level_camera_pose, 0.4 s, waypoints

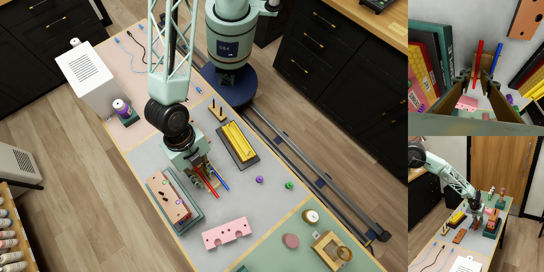R -46 773 146, 22 93 -29, 79 0 61, 30. Base. Camera 815, -5 93 38, 100 6 0
R489693286522593471579500561030 B500500500

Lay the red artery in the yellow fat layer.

R489693286522593470580500561000
